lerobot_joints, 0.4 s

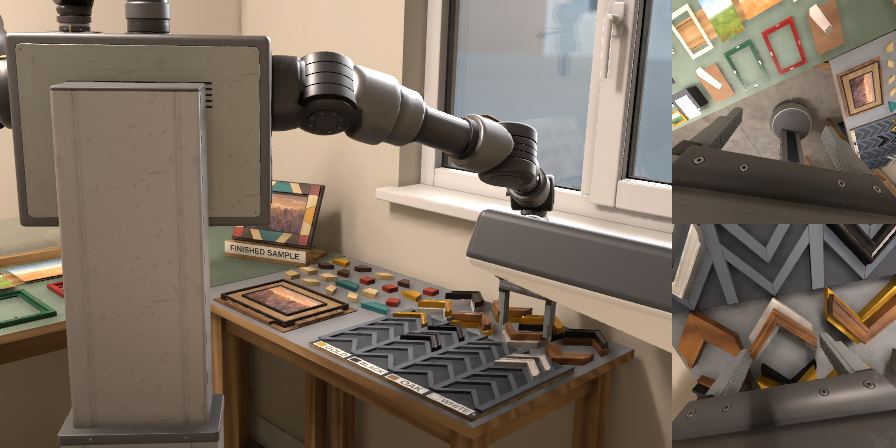R joints 47 67 -72 47 -63 3 118, 385 -712 27, 0 0 -100, 76 65 0, 95. L joints 135 14 -133 76 -74 48 142, 587 235 498, 0 0 -100, 0 -100 0, 110. Torso joints 854. Base. Camera -1146 -184 619, 97 -8 -23, -8 -100 2
{"right_j1.pos": 47.2, "right_j2.pos": 66.5, "right_j3.pos": -72.2, "right_j4.pos": 46.6, "right_j5.pos": -62.5, "right_j6.pos": 3.1, "right_j7.pos": 117.7, "right_grip.pos": 86, "left_j1.pos": 134.5, "left_j2.pos": 14.4, "left_j3.pos": -132.9, "left_j4.pos": 75.9, "left_j5.pos": -74.2, "left_j6.pos": 48.2, "left_j7.pos": 141.6, "left_grip.pos": 100, "t1.pos": 853.8, "forward.pos": 0.0, "left.pos": 0.0, "turn_left.pos": 0.0}

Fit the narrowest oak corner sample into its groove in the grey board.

{"right_j1.pos": 47.0, "right_j2.pos": 66.5, "right_j3.pos": -72.2, "right_j4.pos": 46.6, "right_j5.pos": -62.5, "right_j6.pos": 3.1, "right_j7.pos": 117.7, "right_grip.pos": 70, "left_j1.pos": 134.5, "left_j2.pos": 14.4, "left_j3.pos": -132.9, "left_j4.pos": 75.9, "left_j5.pos": -74.2, "left_j6.pos": 48.3, "left_j7.pos": 141.6, "left_grip.pos": 100, "t1.pos": 853.8, "forward.pos": -0.3, "left.pos": 0.0, "turn_left.pos": 0.0}
